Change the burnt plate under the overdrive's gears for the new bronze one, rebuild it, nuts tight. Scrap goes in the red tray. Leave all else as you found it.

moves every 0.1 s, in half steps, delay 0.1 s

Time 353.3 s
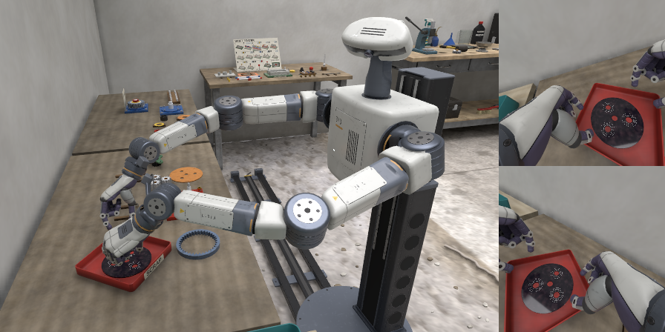C526 R404655474513594468408500461028t515517624i515577625m507544574r490540566l478539559e481599555 L418656440487594532592500539028t515483624i515424625m506456574r490459566l479461559e529616418

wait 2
Rt500497501i500504501
Rt500488502i499514501
Rt500478501i500521500
Rt501476498i501520498
Rt501483497i501513498
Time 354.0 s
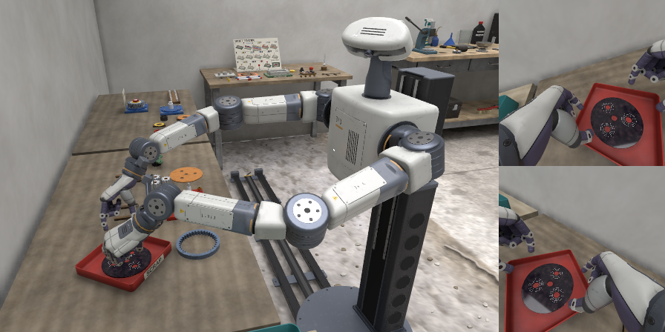C526 R404655474513594468408500461047t514505626i514591627m507544574r490540566l478539559e481599555 L418656440487594532592500539028t515483624i515424625m506456574r490459566l479461559e529616418

Ri500508498
hold
hold
R500492500 L500490500
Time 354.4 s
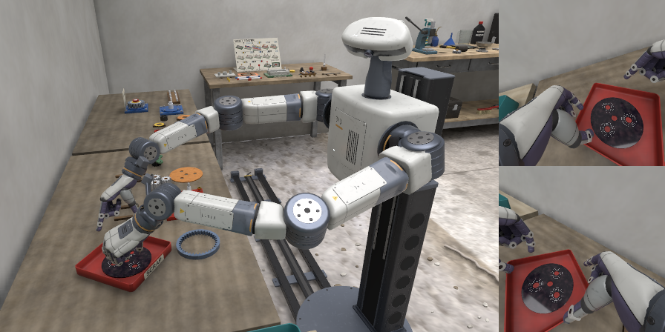C526 R404655474513594468408500461071t515488623i515605624m507544574r490540566l478539559e481599555 L418656440487594532592500539028t515483624i515424625m506456574r490459566l479461559e529616418

R500482500 L500480500
R500476500 L500474500
R500478500 L500476500
R500486500 L500484500
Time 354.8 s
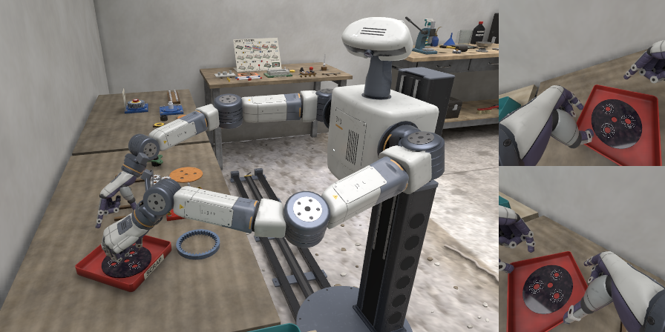C526 R404652474513594468408500461071t515488623i515606624m507544574r490540566l478539559e481598555 L418653440487594532592500539028t515483624i515424625m506456574r490459566l479461559e529615417

hold
hold
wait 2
R500500502
hold
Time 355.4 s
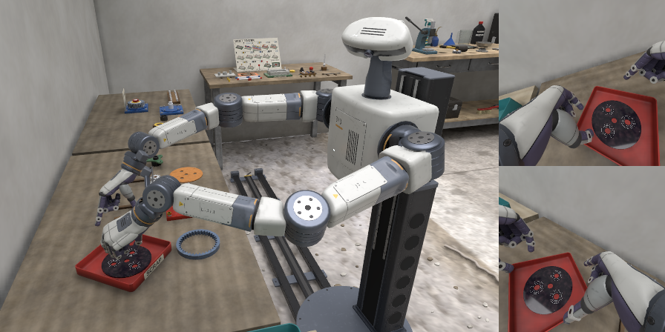C526 R404651474513594468408500461071t515488623i515606624m507544574r490540566l478539559e480597555 L418651440487594532592500539028t515483624i515424625m506456574r490459566l479461559e528614417

R498500502
hold
R500500500
hold
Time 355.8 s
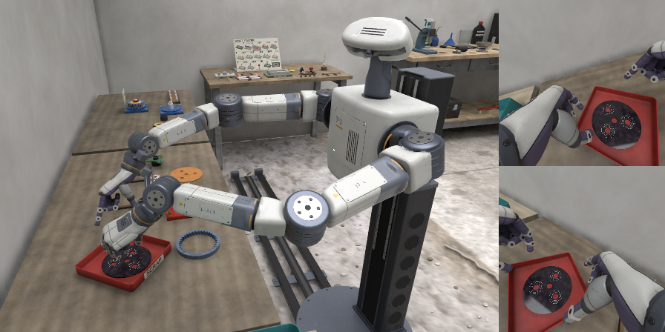C526 R404651474513594468408500461071t515488623i515606624m507544574r490540566l478539559e480597555 L418651440487594532592500539028t515483624i515424625m506456574r490459566l479461559e528614417

hold
B500498504
B500496516
B499493534
B499491551
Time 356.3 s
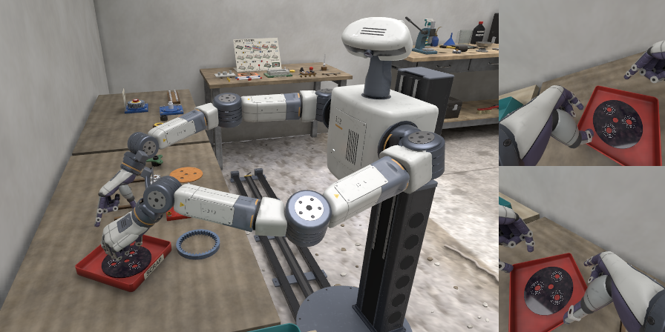C526 R405651472514594469409500459071t515488623i515606624m507544574r490540566l478539559e480597554 L419651438486594532592500540028t515483624i515424625m506456574r490459566l479461559e530614417

B499488562
B498487567
B497487568
B497489562
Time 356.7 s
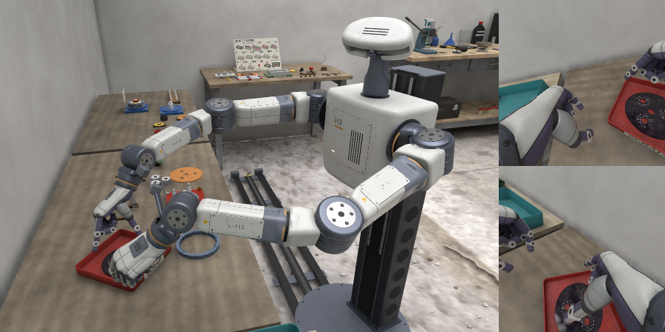C526 R413651444519594472417500445071t515488623i515606624m507544574r490540566l478539559e474597538 L433651412481594529583500555028t515483624i515424625m506456574r490459566l479461559e546614411

B497491550
B497494535
B498497517
hold
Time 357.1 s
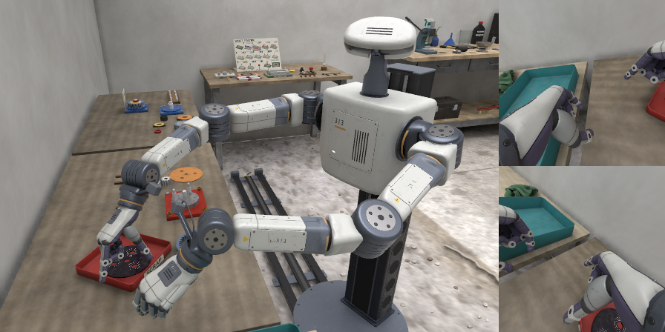C526 R426651421523594475426500433071t515488623i515606624m507544574r490540566l478539559e471597522 L451651393477594526574500567028t515483624i515424625m506456574r490459566l479461559e562614408

hold
hold
hold
hold
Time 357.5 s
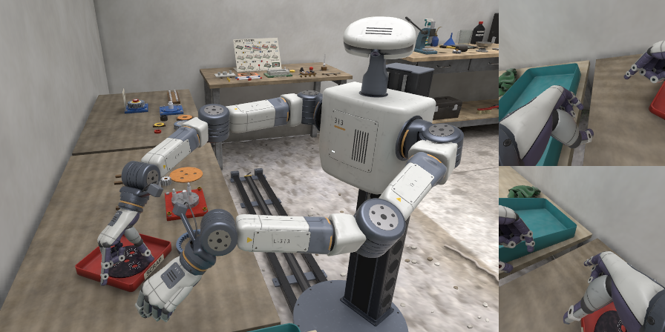C526 R426651420523594475427500432072t515488623i515606624m507544574r490540566l478539559e471597522 L451651392477594526574500567028t515483624i515424625m506456574r490459566l479461559e563614408

hold
hold
R499500516500506500500t500509501i500491501 L500498500
R500500535502514502500t500511501i500489501 L502496500
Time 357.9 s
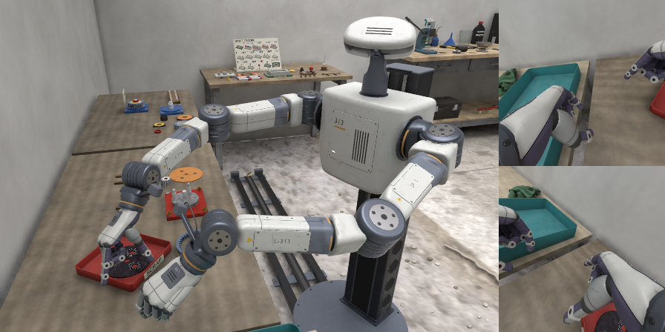C526 R427651420523594475426500432071t515488623i515605624m507544574r490540566l478539559e471597522 L451651392477594526574500568028t515483624i515424625m506456574r490459566l479461559e563614408

R502500561504526503500t500514500i500487500 L506492503498502500500
R504502584504536503500t500511495i500487490 L511490506498504498500
R502502606504546503500t500512489i501486484 L521492506496506497500
R504502620506552503500t500512484i501489485 L527492507496506497500
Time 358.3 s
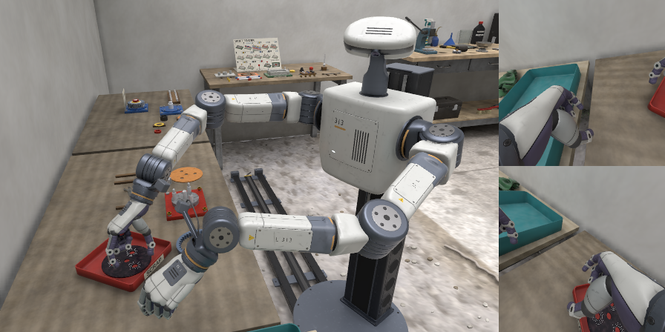C526 R427651433516595473415499448043t516506622i515585620m507544574r490540566l478539559e467589534 L453650393478594525575499566028t515483624i515424625m506456574r490459566l479461559e564614407

R505502627506556503500t500510487i501490492 L535494508496506497500
R505502627508556503500t501512492i501489497 L539492511496508497500
R502504628508556501500t501510497i501494499 L547492512497508495500
R502504628508556501500t501504499i501495500 L548492514497510495500
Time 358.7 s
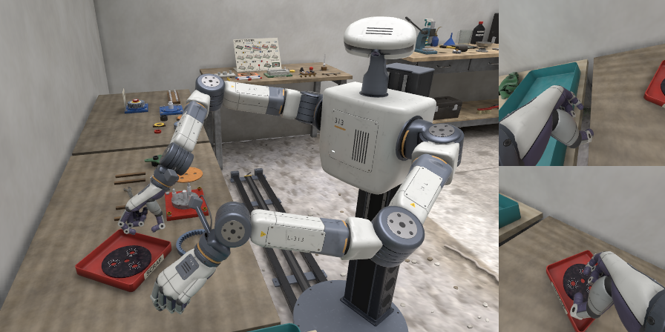C526 R427652458503596473402498482022t516520607i517571608m507544574r490540566l478539559e465581552 L460648394481595523578500563028t515483624i515424625m506456574r490459566l479461559e570616402

R500504628508556501500i500498500 L550490515495510495500
R501502626510556500500t500499500 L552490515495510495500
R501502626511556498500t500503500 L552490515495510495500
R503502626509556497500t500501499i501498499 L552492515495510495500
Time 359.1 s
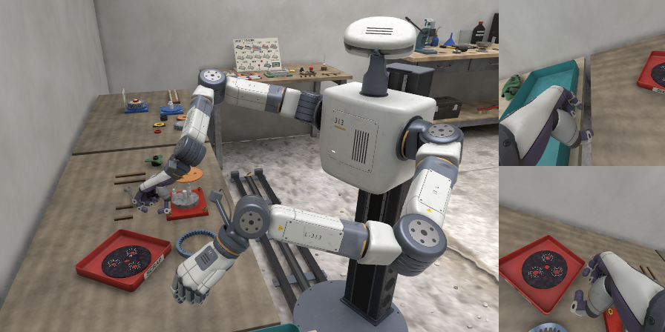C526 R427652483493597478402497520018t517523606i517568608m507544574r490540566l478539559e466579566 L470646397485597521582500558028t515483624i515424625m506456574r490459566l479461559e578617397

R502504628509558497500t500502500i500499500 L552492515495510495500e543492477
R500504628509558495500t500501500i500498500r500500499e511516557 L552492515495510495500
R500504628509558495500t500500501i500501500r500499500e512520559 L553490513494510497500
R500504628509556495500t500501500i500501500r500499500 L552492515495510495500
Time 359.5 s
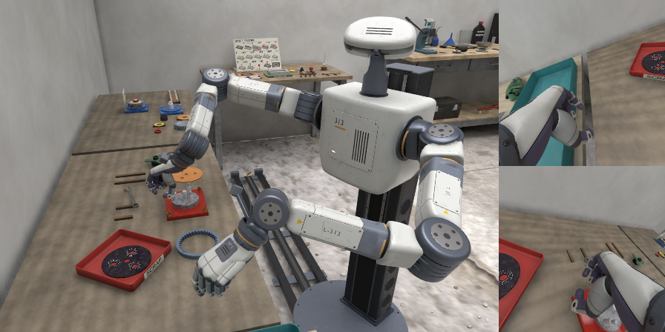C526 R427653509487598486417497555015t517525606i517567607m507544574r490540566l478539559e468580578 L481645400489598518585500552028t515483624i515424625m506456574r490459566l479461559e587616393

R499504626509556493500r500500501 L552492515495510495500
R499504626507556493500r500501500 L552492515495510495500
R498504628507558493500 L553492513494510497500
R500502630507558493500 L552490515494510497500
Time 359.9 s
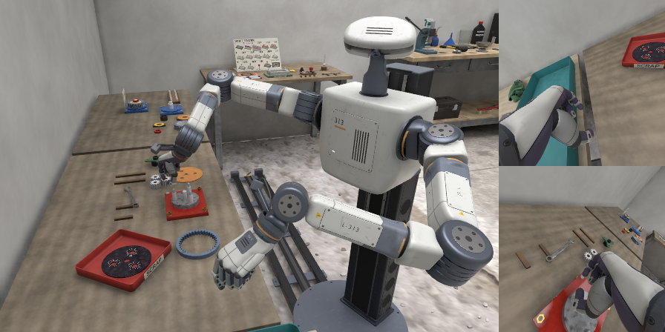C526 R427654534487599496443496582014t517526606i517568607m507544574r490540566l478539559e472584589 L492643403493599514589500546028t515483624i515424625m506456574r490459566l479461559e595615389

R500504628505556493500 L552490515494510497500
R498504628505556493500 L552490515494510497500
R497504625505556493500 L552492515494510497500
R497508621504556490500 L552492515494510497500
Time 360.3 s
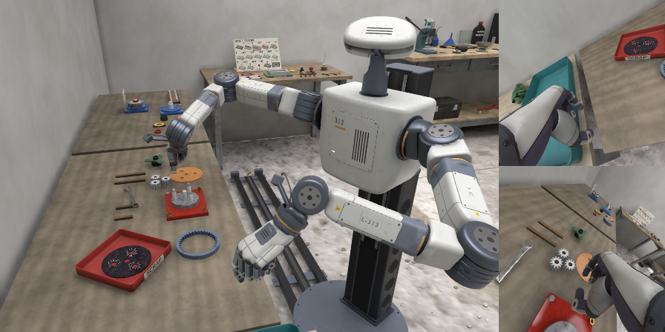C526 R427654560491600503478495597014t517526606i517568607m507544574r490540566l478539559e477588601 L502641406495599510592500540028t515483624i515424625m506456574r490459566l479461559e603615387

R499526601501554492500 L552492515495510495500
R500548573501552492500e498506498 L552490515495510495500
R497570540503548494500e480504472 L552492515494510497500
R498576514503540494500e473506459 L551492513494510497500
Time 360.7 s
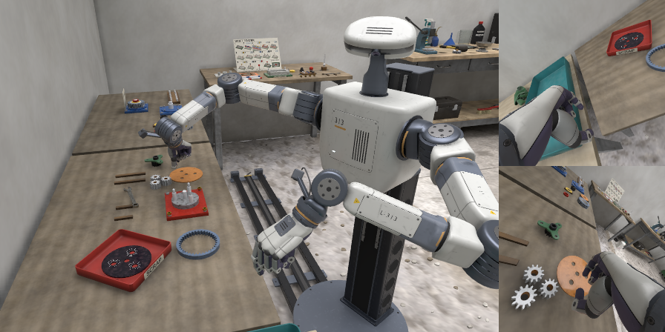C526 R427661578499600506514494599014t517526606i517568607m507544574r490540566l478539559e480591606 L513639409498600506594500534028t515483624i515424625m506456574r490459566l479461559e611613386

R500566502501528496500e476510463 L547494512494510497500
R498544500498518498500 L542492513494508497500
R500522500498510500500 L536494512496508499500
R500506500500504500500 L531494509496506499500
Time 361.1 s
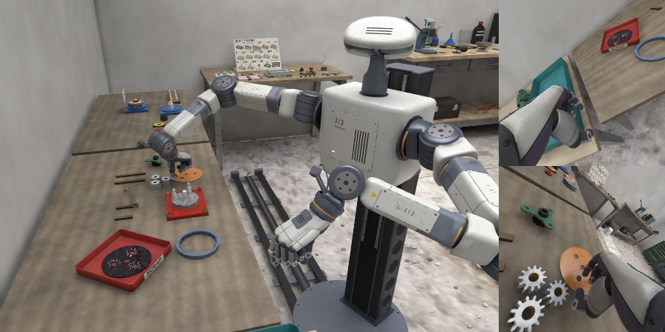C526 R427672579503600506532493594014t517526606i517568607m507544574r490540566l478539559e476592599 L522638411500600502596500528028t515483624i515424625m506456574r490459566l479461559e619612385

L523496506498504500500
L517496505498504498500
L513498504
L511498504498502500500
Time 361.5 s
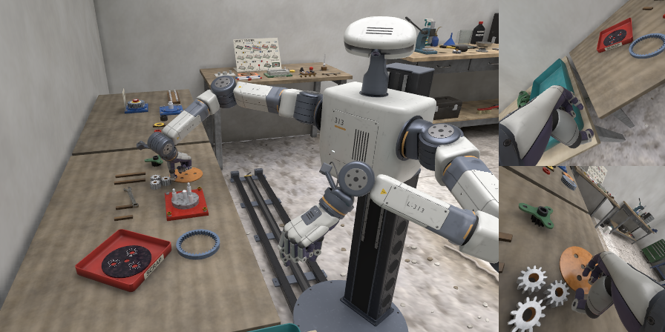C526 R427673579503600506533493594014t517526606i517568607m507544574r490540566l478539559e475592598 L527637412500600501597500525028t515483624i515424625m506456574r490459566l479461559e623611385

R500500500 L508500501
L504500501
hold
hold
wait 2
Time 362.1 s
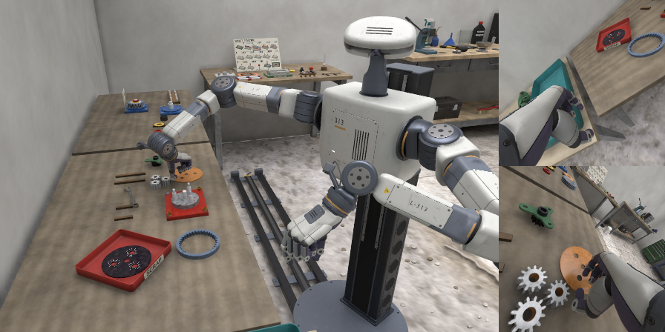C526 R427673579503600506533493594014t517526606i517568607m507544574r490540566l478539559e475592598 L528637413500600500597500524028t515483624i515424625m506456574r490459566l479461559e625610385

R502500498 L500498498
hold
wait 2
R502510500
R504518499
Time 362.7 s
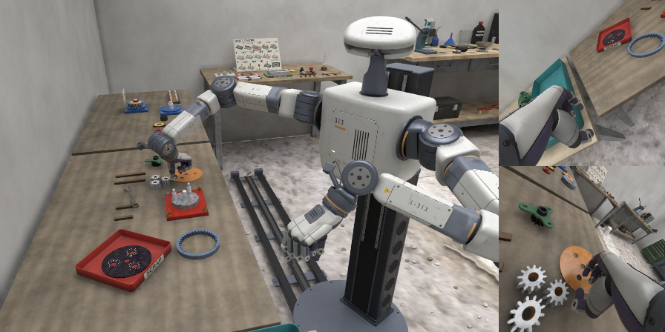C526 R427673579503600506533493594014t517526606i517568607m507544574r490540566l478539559e475592599 L528637412500600500597500524028t515483624i515424625m506456574r490459566l479461559e625610385

R504526499
R502526498
R502522500
R500516500
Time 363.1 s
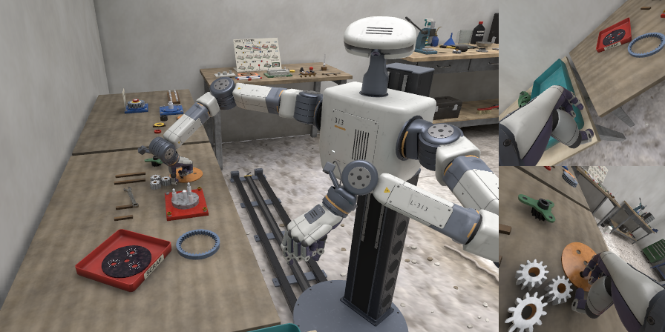C526 R428678579503600506533493594014t517526606i517568607m507544574r490540566l478539559e475594597 L528637412500600500597500524028t515483624i515424625m506456574r490459566l479461559e625610385

R500512500
R500510500
hold
Rt500499501i499501502
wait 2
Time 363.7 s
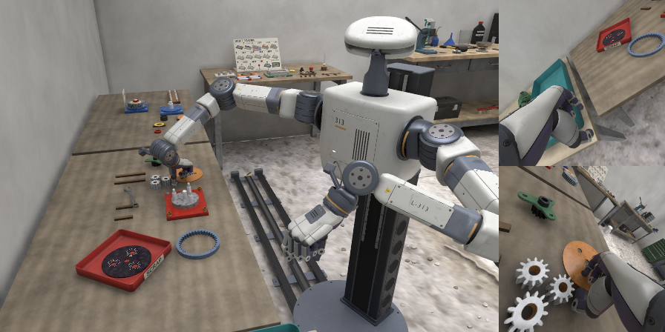C526 R428679579502600506533493594014t517526606i517568606m507544574r490540566l478539559e474594597 L528637412500600500597500524028t515483624i515424625m506456574r490459566l479461559e625610385

Rt501504501i500497502
hold
Ri500501501
Rt500503500
R498508498
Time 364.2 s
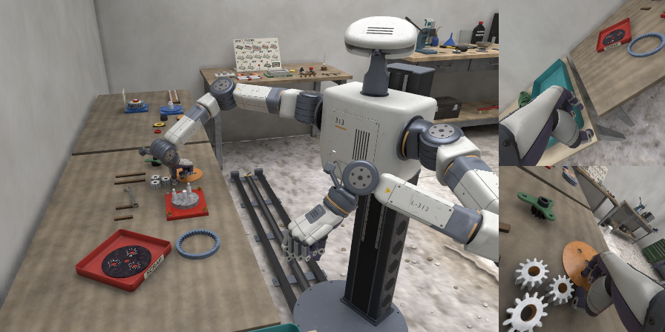C526 R428679579502600506533493594011t518530606i517567607m507544574r490540566l478539559e474594597 L528637412500600500597500524028t515483624i515424625m506456574r490459566l479461559e625610385

Rt500498500
Rt501503498i501494499m500500499r500500499l501500499
Rt501510495i502487496m500500497r500500497l501500497
Rt502515493i503483494
Rm500500497r500500497l501500497
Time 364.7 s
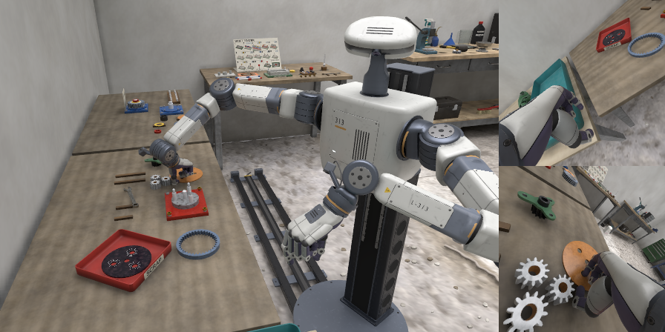C526 R428679579503600506533493594010t518531605i518567606m507544572r490540564l479539557e474594597 L528637412500600500597500524028t515483624i515424625m506456574r490459566l479461559e625610385

R498508500t502516492i503483493m500500497r500500497l501501497
Rt501517492m500500497
Rm500500497r500500497l500500498
Rm500500497r500500497l500500498
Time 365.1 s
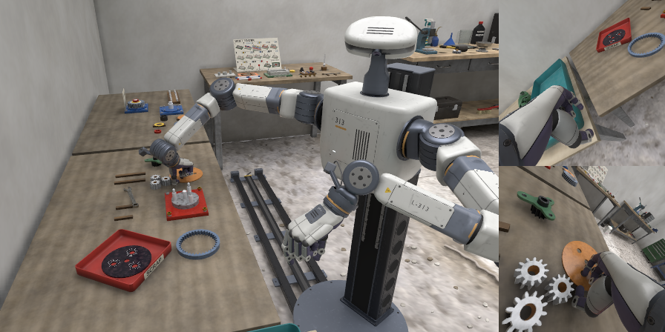C526 R429679579503600507533493594010t519531606i519567607m507544568r490540561l479540554e474594597 L528637412500600500597500524028t515483624i515424625m506456574r490459566l479461559e625610385

hold
Rm500500497r500501498l500501498
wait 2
R498508500m500501498r499501499l500501499
hold
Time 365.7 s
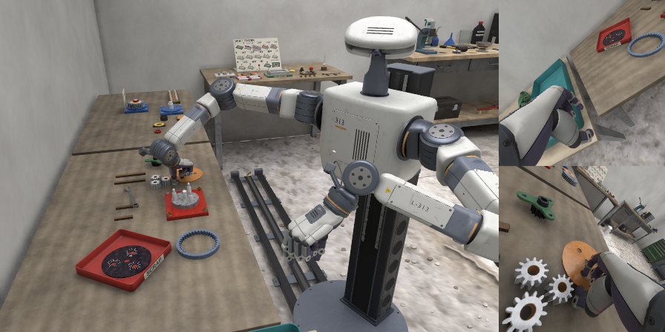C526 R429679579502600507533493594010t519531606i519567607m507544563r490541557l479541551e474594597 L528637412500600500597500524028t515483624i515424625m506456574r490459566l479461559e625610385

hold
Rr500501499l500501500
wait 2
R498500502496500501500
R498496502491500503500
R500490502489500504500
R502484502487498504500t502518490i502483492r500501499
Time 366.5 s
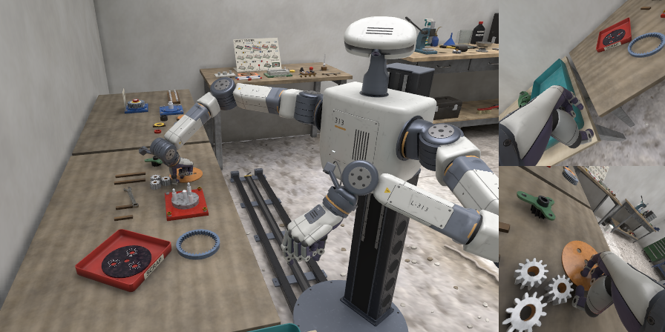C526 R428678579502600504533496594009t518531607i519566607m507545562r490542556l478542551e475594599 L528637412500600500597500524028t515483624i515424625m506456574r490459566l479461559e625610385

R501474504481500507500
R501470506474500510500t501508497i501493499
R499468508472500511500t499493505i499502506m500499512r500497510l501497509
R499478504481500507500t499495505i498501506
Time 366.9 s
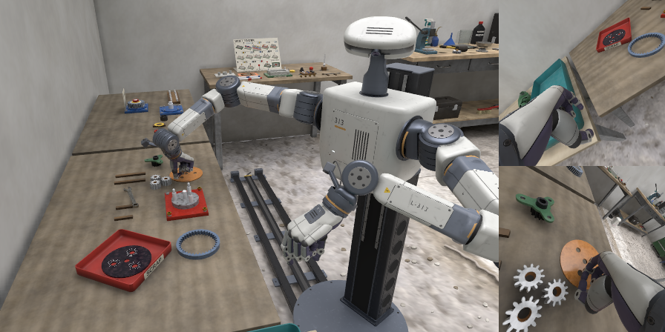C526 R428674579497600492533509594000t519542602i521554602m507545562r490543556l478542551e481594607 L528637412500600500597500524028t515483624i515424625m506456574r490459566l479461559e625610385

Rt499497503i498500504
Rt499503501i499496501r500500503
Rt500499500i500501500
R500500500t499486501i498516500
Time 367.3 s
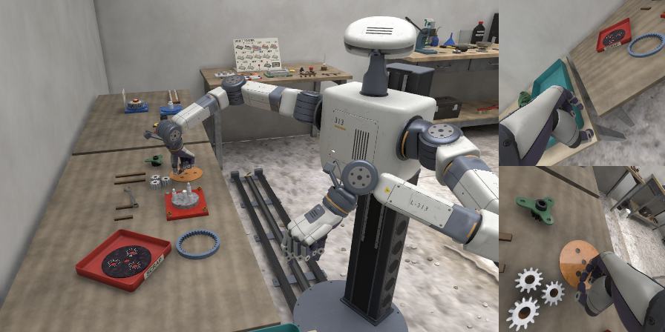C526 R428671579494598483533518593000t518539606i519553608m507544574r490540566l479539560e484594611 L528637412500600500597500524028t515483624i515424625m506456574r490459566l479461559e625610385

Rt499487499
Rt499489500
hold
hold
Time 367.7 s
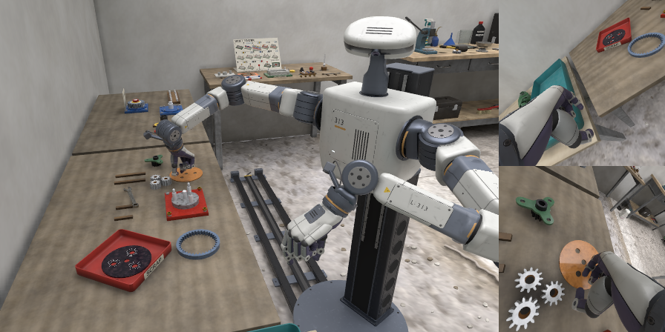C526 R428671579494598483533518593015t517527606i517569608m507544574r490540566l479539560e484594611 L528637412500600500597500524028t515483624i515424625m506456574r490459566l479461559e625610385

hold
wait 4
R500490500
R500476500
R500450500
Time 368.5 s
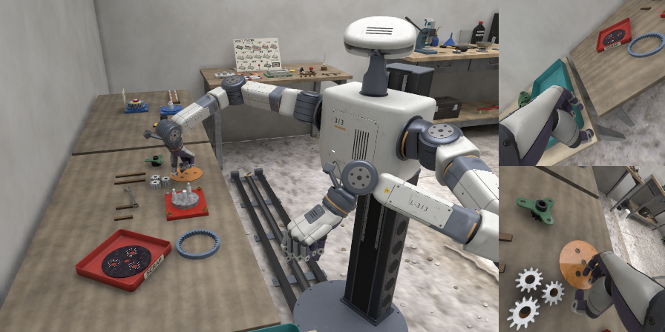C526 R428670579494598483533518593017t517525607i517569608m507544574r490540566l479539560e484594611 L528637412500600500597500524028t515483624i515424625m506456574r490459566l479461559e625610385

R500428500
R500428500
R500446502
R500470500
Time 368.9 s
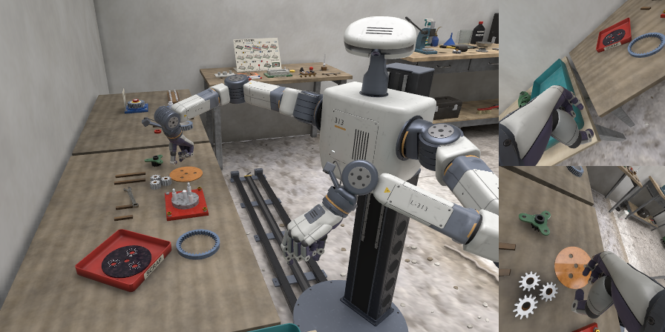C526 R428657579494598483533518593017t517525607i517569608m507544574r490540566l479539560e486593613 L528637412500600500597500524028t515483624i515424625m506456574r490459566l479461559e625610385

hold
hold
hold
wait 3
R500512500504500499500t500501500i500499500
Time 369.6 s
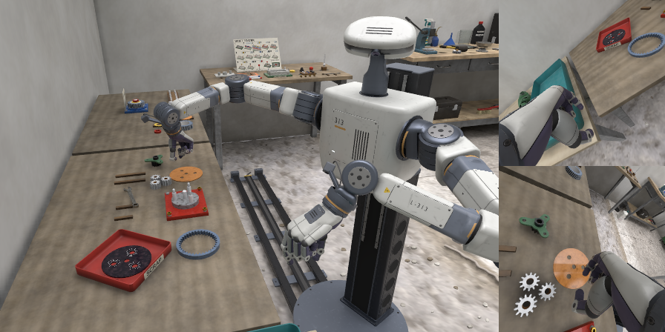C526 R428655579494598483533518593017t517525607i517569608m507544574r490540566l479539560e486593614 L528637412500600500597500524028t515483624i515424625m506456574r490459566l479461559e625610385

R500528500509500497500
R498548502515500494500
R496564501519500493500
R496572501524502492500
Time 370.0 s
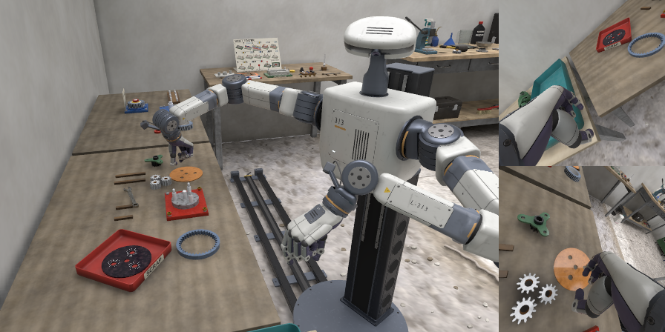C526 R428661580497599490533510594016t517526607i517569608m507544574r490540566l479539560e484593611 L528637412500600500597500524028t515483624i515424625m506456574r490459566l479461559e625610385

R498570500522502492500e464500447
R498556500517500493500
R498540500513500496500
R500522500
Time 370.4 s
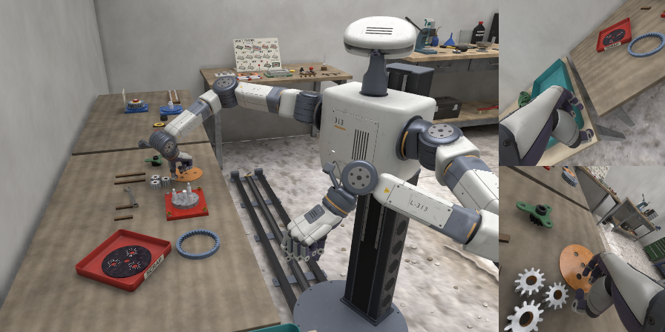C526 R428674580502600504534496594016t517526607i517569608m507544574r490540566l479539560e477593601 L528637412500600500597500524028t515483624i515424625m506456574r490459566l479461559e625610385

hold
R500500500500500500500
hold
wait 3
R502508502
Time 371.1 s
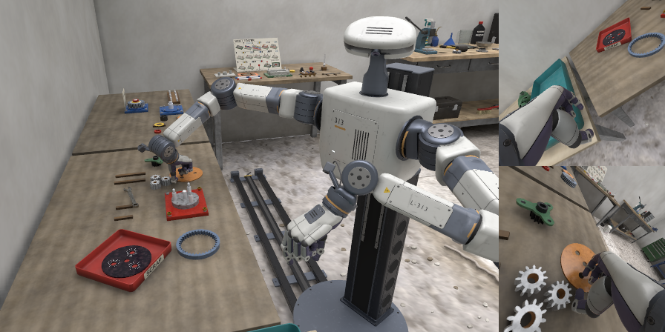C526 R428676580502600506534493594016t517526607i517569608m507544574r490540566l479539560e476594599 L528637412500600500597500524028t515483624i515424625m506456574r490459566l479461559e625610385

R502514502
R502518502
R500514500
R500512500
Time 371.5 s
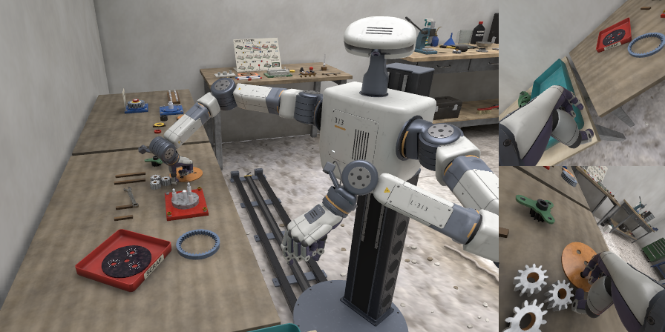C526 R428678581502600506534494594016t517526607i517569608m507544574r490540566l479539560e475595598 L528637412500600500597500524028t515483624i515424625m506456574r490459566l479461559e625610385

R500510500t501500500
hold
hold
hold
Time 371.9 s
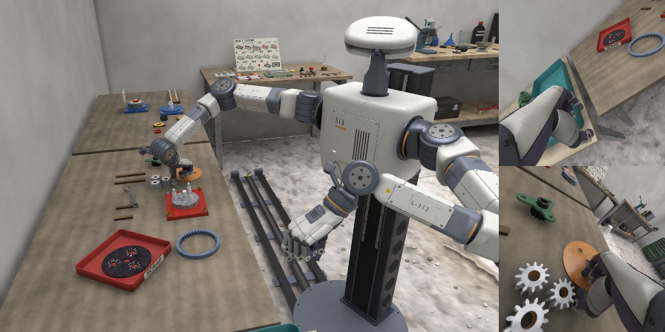C526 R428679580502600506534494594014t517527605i517568608m507544574r490540566l479539560e475595598 L528637412500600500597500524028t515483624i515424625m506456574r490459566l479461559e625610385

Rt501499502
Rt501498502
hold
Ri500499500
Rt501498502
hold
Rt501503501i501495500
Rt501504501
Ri500499500
hold
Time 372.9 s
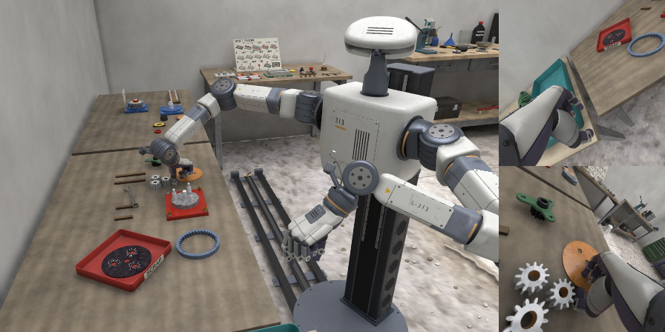C526 R428679580502600506534494594011t517528606i518565608m507544574r490540566l479539560e475595598 L528637412500600500597500524028t515483624i515424625m506456574r490459566l479461559e625610385

Rt500501499i500496498
R501510504t501508497i502488495m500500497r500500497l500500498
Rt502514494i503483491
Rt502517493i503482490m500500497r500500497l501500497
R500510502i504481490m500500497r500500497
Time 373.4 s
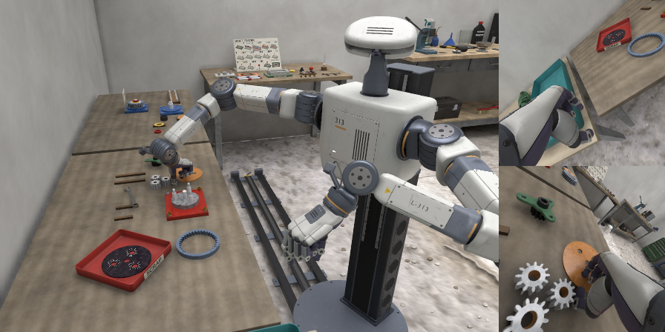C526 R428679580502600506534494594011t517529605i517565608m507544572r490540564l479539558e475595598 L528637412500600500597500524028t515483624i515424625m506456574r490459566l479461559e625610385

Rt502517493m500500497r500500497l501501497
Rm500500497r500500497
hold
Rm500500497r500501497l500500498
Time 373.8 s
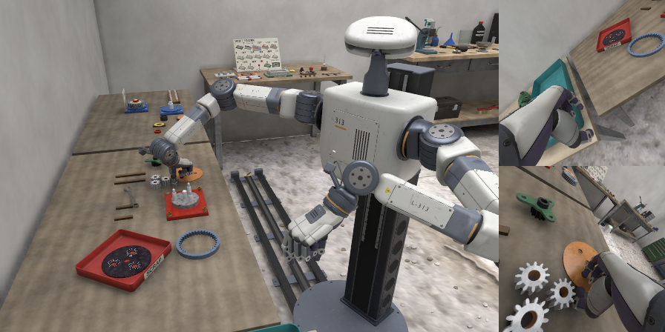C526 R428679580502600506534494594010t517529606i517565608m507544568r490540560l479540555e475595598 L528637412500600500597500524028t515483624i515424625m506456574r490459566l479461559e625610385

hold
Rm500500497r500501497l500500498
hold
Rm500501498r499501499l500501498
hold
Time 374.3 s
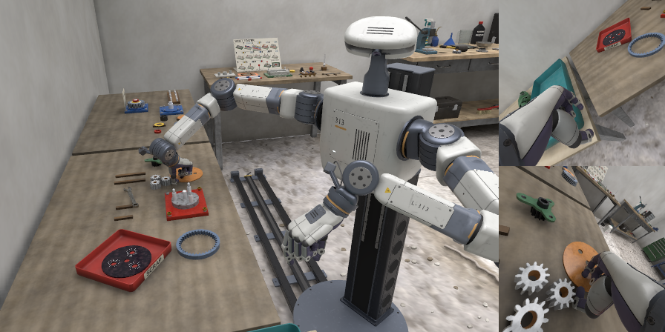C526 R428679580502600506534494594011t517529606i518565608m507545564r490541557l479541552e475595598 L528637412500600500597500524028t515483624i515424625m506456574r490459566l479461559e625610385

hold
Rm500500499r500502499l500501499
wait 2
R500502502498500502500
R499500504493500503500
R499496504491500503500
R502490502489500502500
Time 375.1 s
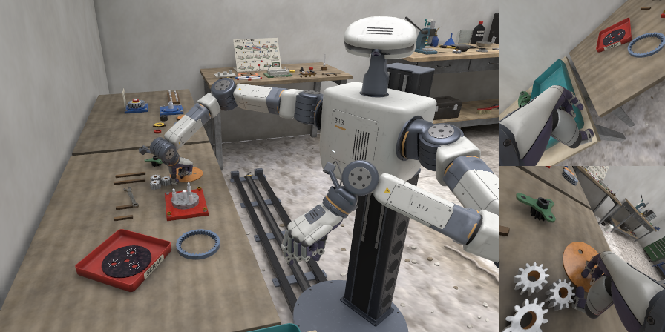C526 R428679580501600504534496594011t518529606i518564608m507545563r490543556l478542550e476595599 L528637412500600500597500524028t515483624i515424625m506456574r490459566l479461559e625610385

R502482502485500506500
R501474504480500509500
R503470507476500510500
R501468506474500510500
